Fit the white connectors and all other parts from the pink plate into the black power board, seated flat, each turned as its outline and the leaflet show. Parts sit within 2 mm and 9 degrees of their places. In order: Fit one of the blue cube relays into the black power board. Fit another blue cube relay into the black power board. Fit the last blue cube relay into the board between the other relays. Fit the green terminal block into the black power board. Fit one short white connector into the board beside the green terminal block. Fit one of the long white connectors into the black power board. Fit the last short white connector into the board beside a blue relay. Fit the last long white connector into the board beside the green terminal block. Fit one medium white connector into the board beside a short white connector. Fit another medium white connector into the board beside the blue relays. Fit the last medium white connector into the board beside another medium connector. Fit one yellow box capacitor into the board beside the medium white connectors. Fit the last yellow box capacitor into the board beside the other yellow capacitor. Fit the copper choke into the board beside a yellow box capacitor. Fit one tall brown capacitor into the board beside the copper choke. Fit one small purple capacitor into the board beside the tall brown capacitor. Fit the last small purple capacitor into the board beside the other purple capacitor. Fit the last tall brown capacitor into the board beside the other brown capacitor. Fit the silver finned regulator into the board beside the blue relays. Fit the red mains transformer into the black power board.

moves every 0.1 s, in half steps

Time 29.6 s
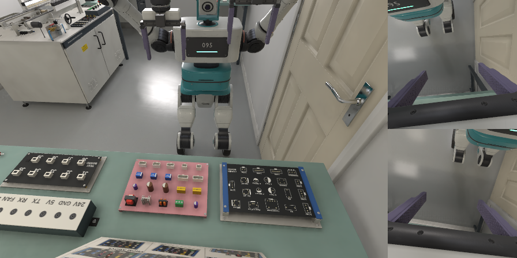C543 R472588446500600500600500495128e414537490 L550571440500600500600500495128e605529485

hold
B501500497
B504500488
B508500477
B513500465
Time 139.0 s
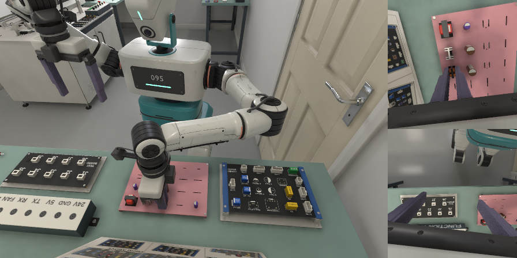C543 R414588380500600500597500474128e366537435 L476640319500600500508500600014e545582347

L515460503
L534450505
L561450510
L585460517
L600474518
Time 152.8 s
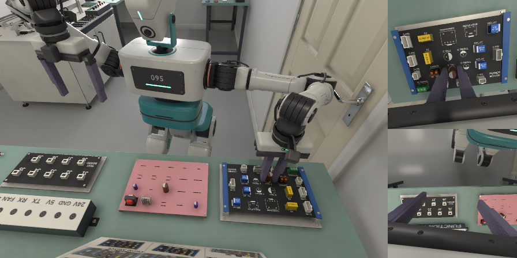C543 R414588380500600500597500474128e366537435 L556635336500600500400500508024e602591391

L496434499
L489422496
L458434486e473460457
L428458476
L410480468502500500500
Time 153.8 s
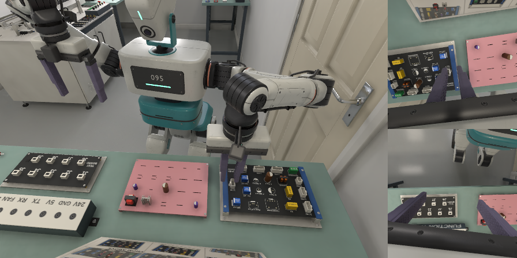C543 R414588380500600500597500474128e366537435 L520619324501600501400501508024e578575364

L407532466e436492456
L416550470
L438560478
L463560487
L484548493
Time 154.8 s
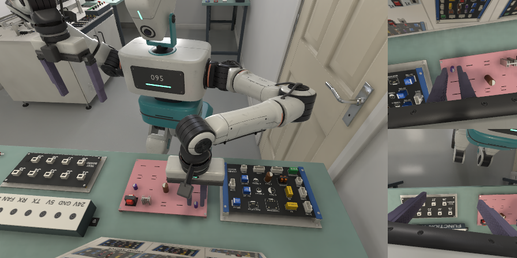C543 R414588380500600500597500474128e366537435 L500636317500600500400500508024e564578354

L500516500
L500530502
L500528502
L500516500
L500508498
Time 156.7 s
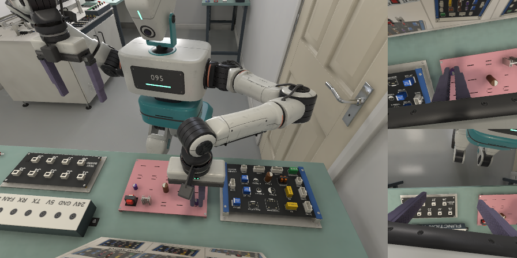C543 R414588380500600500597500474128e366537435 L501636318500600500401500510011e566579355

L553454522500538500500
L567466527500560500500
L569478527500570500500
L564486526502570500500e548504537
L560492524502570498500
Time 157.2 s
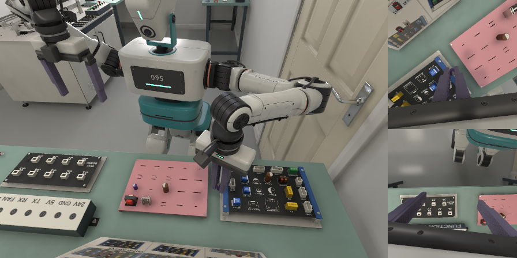C543 R414588380500600500597500474128e366537435 L516628323499600499416500554011e579579364

L560496524502572498500
L562500524500572498500
L563502526500572500500
L565502527502572500500
L567504527502570498500
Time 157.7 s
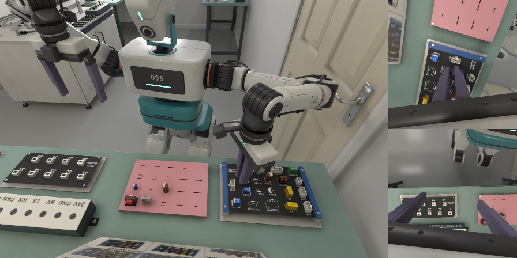C543 R414588380500600500597500474128e366537435 L535627331499600500474500597011e591584375

L564512526500560498500
L555520521500546500500
L535524513502524500500
L516524507502508500500
L505516503
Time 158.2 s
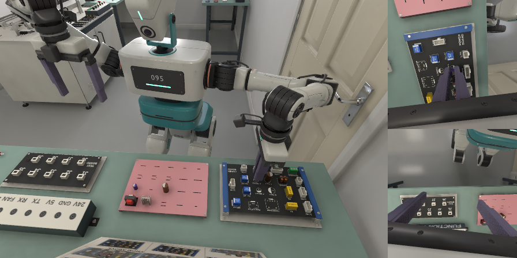C543 R414588380500600500597500474128e366537435 L547632336500600500509500600011e598589385

hold
hold
hold
L500510498
L500518498
L500520500
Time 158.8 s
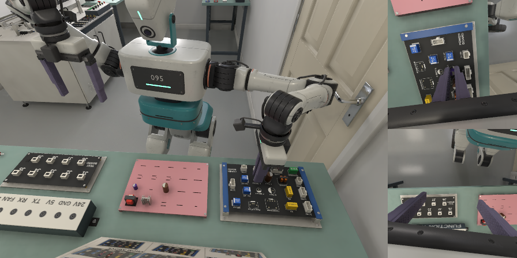C543 R414588380500600500597500474128e366537435 L547635336500600500509500600011e599590385

L498516500
hold
L500502500
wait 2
L500500500500500500510
L500500500500500500507
hold
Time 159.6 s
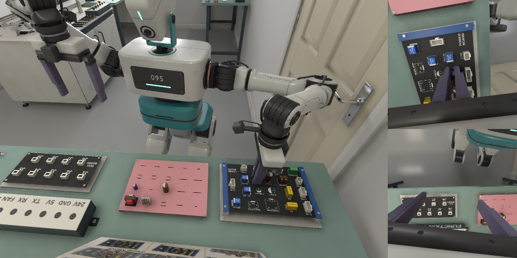C543 R414588380500600500597500474128e366537435 L547637336500600500509500600011e599590386

hold
hold
hold
L500494500
L500484500
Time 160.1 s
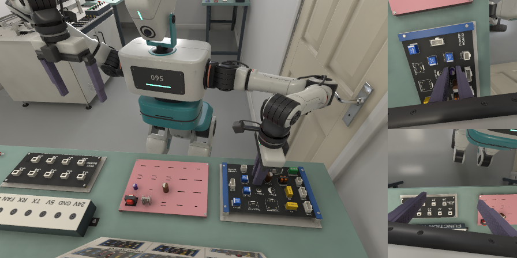C543 R414588380500600500597500474128e366537435 L547636336500600500509500600018e599590386

L490470500500504500500
L471456498500510500500
L440456496500524500500e468466455
L405470495500540500500e453462438
L383486496500554500500
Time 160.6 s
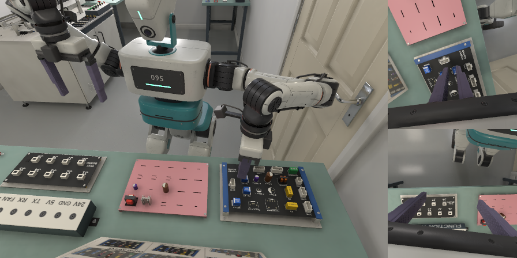C543 R414588380500600500597500474128e366537435 L531627335500600500531500595018e592584376

L374496495500562500500
L376498495500566500503
L379502496500568500500
L378502494498568502504e411480443
L380500494498568502500
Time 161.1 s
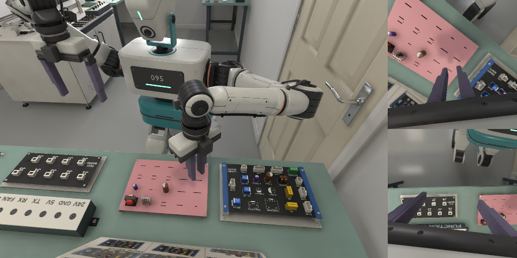C543 R414588380500600500597500474128e366537435 L501627334501600500578499563022e569578357

L380498494500568502500
L376500495500568502500
L376506495498564502500
L378512494498558502500
L389520494498546502500
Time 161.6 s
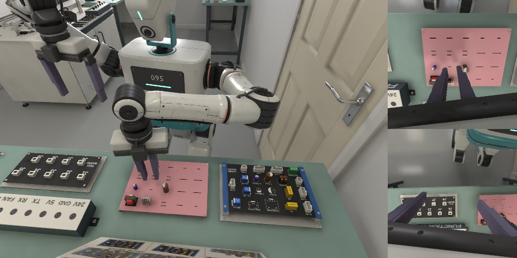C543 R414588380500600500597500474128e366537435 L464628333500600501600500502022e539577347

L409530494498530500500
L440534494498516500500
L473532495
L493522497
L500510498
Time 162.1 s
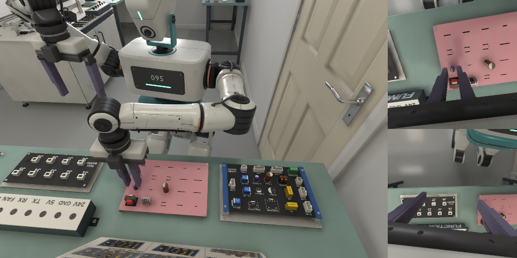C543 R414588380500600500597500474128e366537435 L453635332500600500600500491022e525580346

hold
hold
hold
L500516500e506498501
L500532500e506508499
L500528500
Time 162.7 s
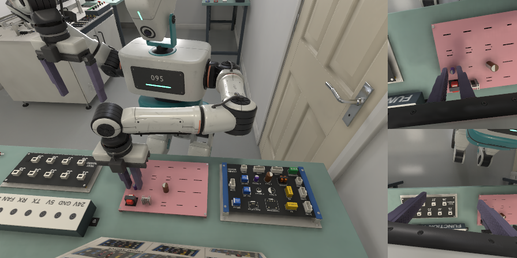C543 R414588380500600500597500474128e366537435 L453640332500600500600500491022e526581346

L502516500
L500506500
hold
hold
L500500500500500500485
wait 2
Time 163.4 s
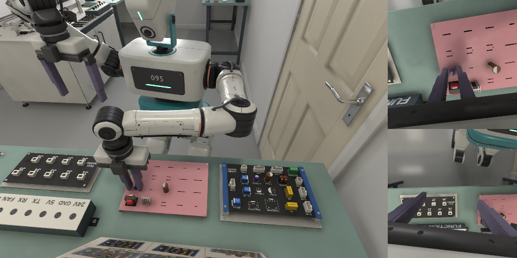C543 R414588380500600500597500474128e366537435 L453641332500600500600500491022e526582346

hold
hold
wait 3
L500488500
L504476499
L518458498500496500500
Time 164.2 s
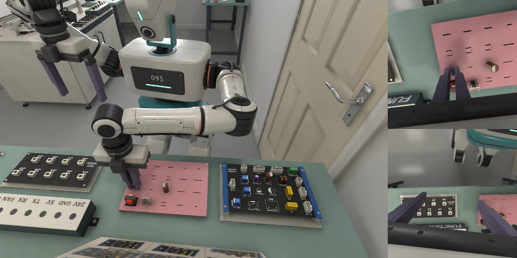C543 R414588380500600500597500474128e366537435 L453639332500600500600500491011e526581346

L540446498500490500500
L575450497500474500500
L605460495500458500500
L619476494502446500500
L625490495502440500500
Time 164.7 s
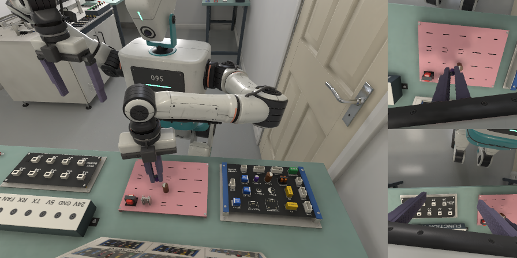C543 R414588380500600500597500474128e366537435 L475627331499600499598501521011e547577349

L625498495502434500500
L625500495502432500500e603504542
L625500495502432498500
L624500495502430498500
L624502495502432498500
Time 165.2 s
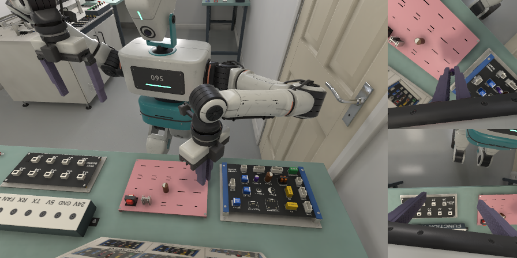C543 R414588380500600500597500474128e366537435 L509627329499600499566501575011e575580361

L625502495502434498500
L625500495502438500500
L622502495500444500500
L603510495500454498500
L577520496502466498500
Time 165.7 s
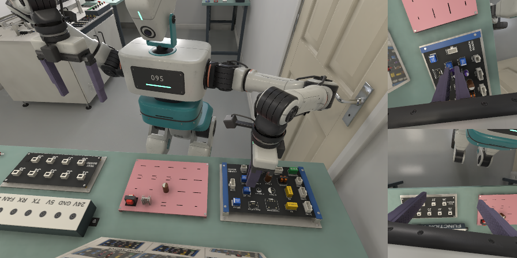C543 R414588380500600500597500474128e366537435 L541628328499600500517500599011e593586377

L542528497500482498500
L516528499
L504516499500500498500
hold
hold
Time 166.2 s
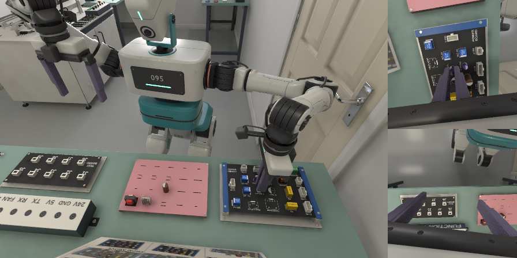C543 R414588380500600500597500474128e366537435 L547633327500600500508500600011e595588380

hold
L498508498
L498516498
L500518500e503498505
L500516500
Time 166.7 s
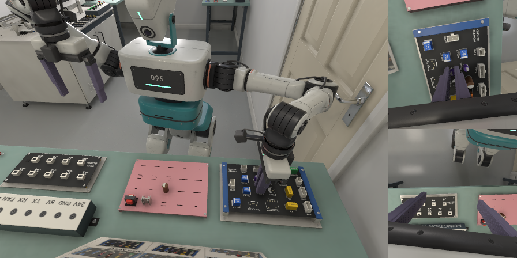C543 R414588380500600500597500474128e366537435 L547636327500600500509500600011e596588380

L500510500
L500504500
hold
hold
L500502500500500500510
L500502500500500500507
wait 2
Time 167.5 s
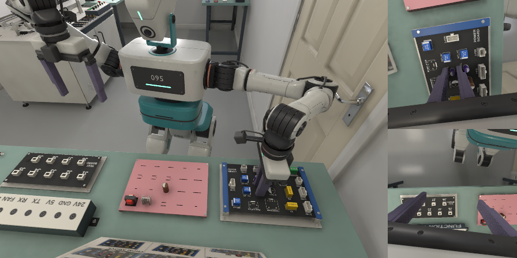C543 R414588380500600500597500474128e366537435 L547637327500600500509500600021e596588381

L500494500
L500482500
L488472500
L467466501
L441470502
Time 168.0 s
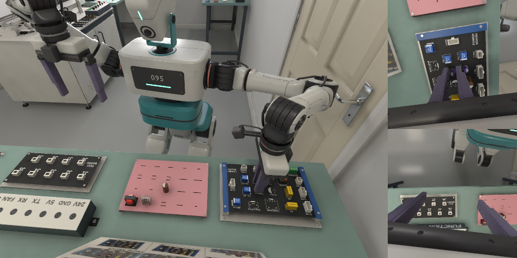C543 R414588380500600500597500474128e366537435 L545633327500600500508500600018e594587378

L417480503
L401492504500500500504
L396498503e449476449
L397500505500500502509e443474451
L396500503
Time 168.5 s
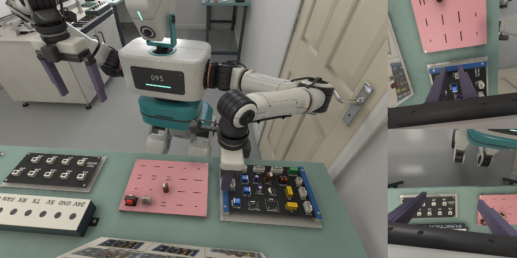C543 R414588380500600500597500474128e366537435 L518629328501600500508500600027e581581365

L396500503
L397500505
L399502505
L398504503
L405504503e423484471
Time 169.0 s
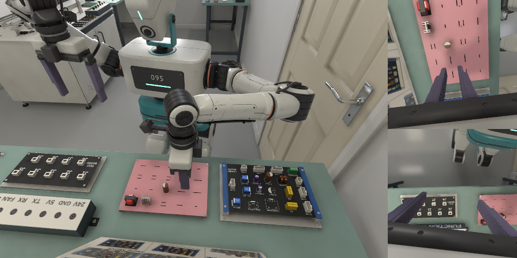C543 R414588380500600500597500474128e366537435 L490629330500600500508500600027e560577353

L419506502
L443510502
L471516500
L490514500
hold
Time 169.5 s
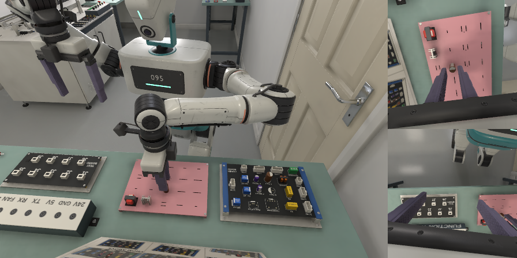C543 R414588380500600500597500474128e366537435 L477632330500600500508500600027e549576349

hold
hold
L500516500
L500530500
L502536500
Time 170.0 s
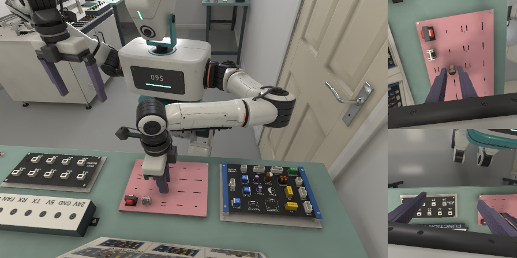C543 R414588380500600500597500474128e366537435 L477637330500600500508500600027e549578349

L500532500
L500524500
L500514498
hold
hold
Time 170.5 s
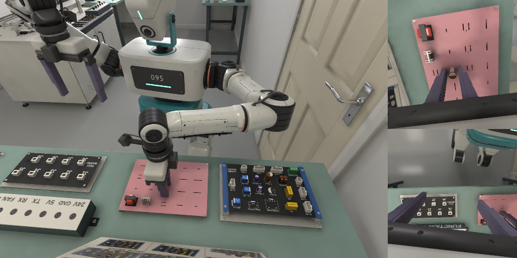C543 R414588380500600500597500474128e366537435 L477641330500600500508500600027e550580349

L500500502500500500482
hold
hold
hold
hold
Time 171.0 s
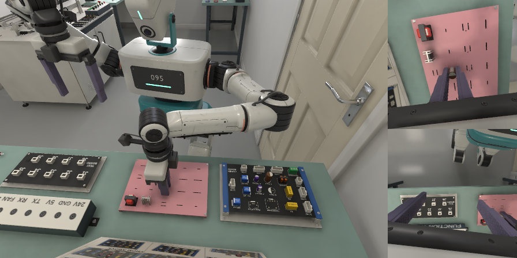C543 R414588380500600500597500474128e366537435 L477641330500600500508500600017e550580349

hold
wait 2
L500488500
L502474500
L514458499
L532448497
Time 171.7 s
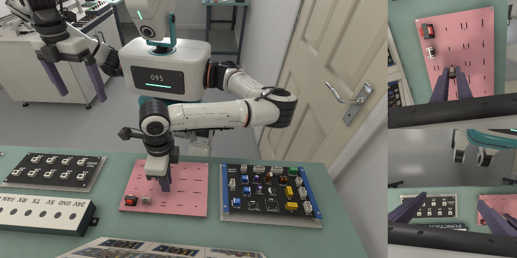C543 R414588380500600500597500474128e366537435 L479635330500600500508500600017e551578349

L563448497
L589456498
L604472497
L607484496e578502541
L609494496
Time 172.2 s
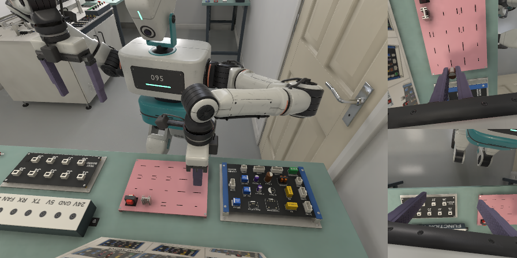C543 R414588380500600500597500474128e366537435 L504626329499600500508501600017e569577358

L610498498
L609500496
L609500496
L609502496
L609502496
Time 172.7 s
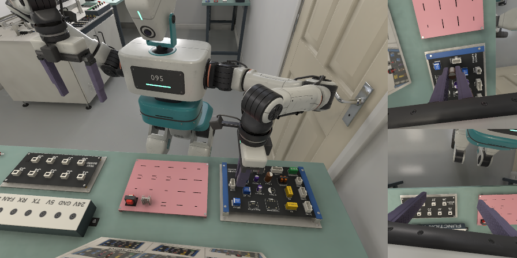C543 R414588380500600500597500474128e366537435 L534626328499600500509500600017e588583372

L609502496
L604504497
L583516497
L556528497
L528530498
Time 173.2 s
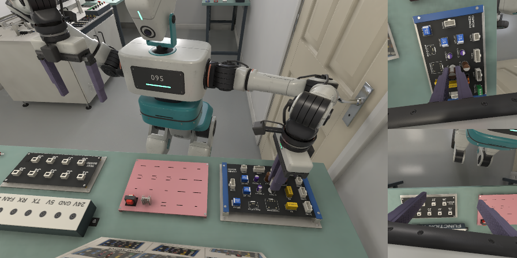C543 R414588380500600500597500474128e366537435 L556630327499600500508500600017e598589384

L508526500
L500514500
hold
L500500500
hold
L500502500
L500508500
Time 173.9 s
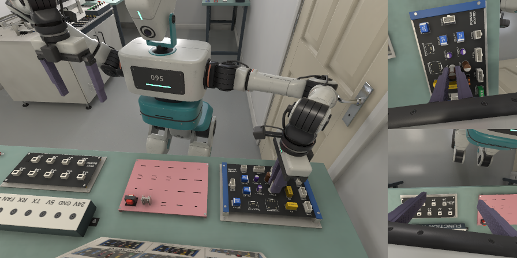C543 R414588380500600500597500474128e366537435 L557633327500600500508500600017e598590385

L500516500
L498518500
L498516500
L500510500
hold
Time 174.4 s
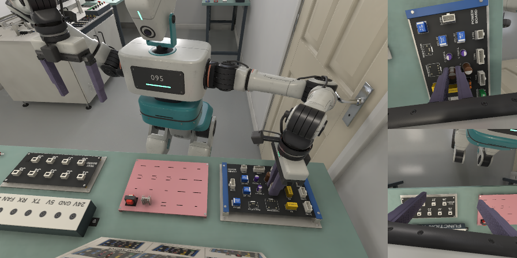C543 R414588380500600500597500474128e366537435 L557637327500600500508500600017e599591386

hold
L500500500500500500510
L500500500500500500507
hold
hold
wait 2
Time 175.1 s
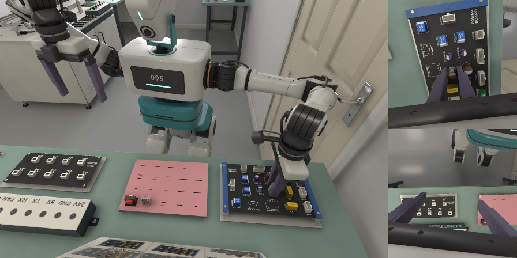C543 R414588380500600500597500474128e366537435 L557637327500600500508500600024e599591386

L500490500
L500470500
L492450500e489480484
L473438497e483472475
L448446494
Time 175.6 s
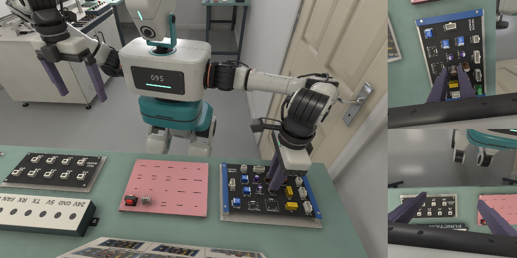C543 R414588380500600500597500474128e366537435 L553626327499600500508500600024e597587383

L417474495
L398496492
L392502492
L392500492
L394500491e440476447
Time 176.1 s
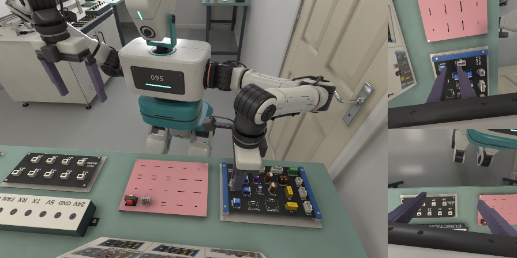C543 R414588380500600500597500474128e366537435 L525624325500600500509500600024e584581368

L394500491500500500503e435474450
L394500491e431478453
L394500491
L394500491
L392500492
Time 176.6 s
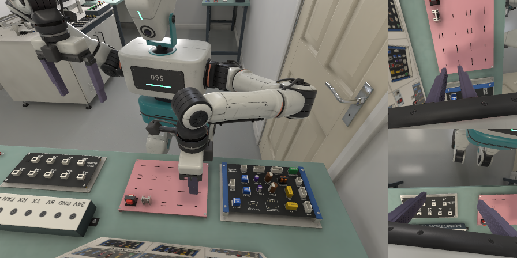C543 R414588380500600500597500474128e366537435 L496624323501600501508499600027e563575355

L394502491
L394506491
L394514493
L407522493
L425530493498500502500
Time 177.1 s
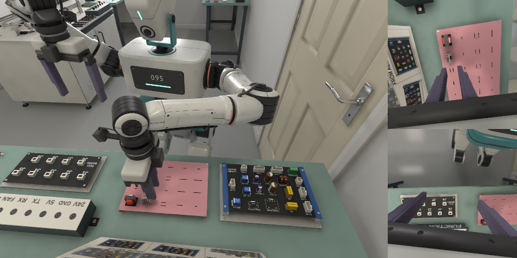C543 R414588380500600500597500474128e366537435 L469627321501600501508499600027e538574348

L452532496
L479530498
L494520499e502502500
hold
hold
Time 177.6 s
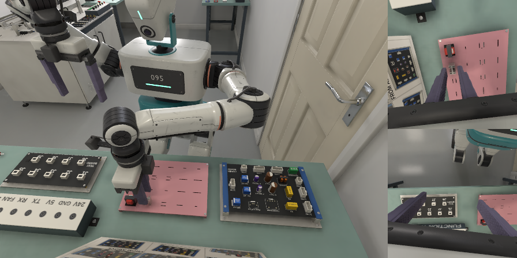C543 R414588380500600500597500474128e366537435 L464633320500600500508500600027e533576347

L500500500
hold
L500508500
L500522500
L502532498
L502532498
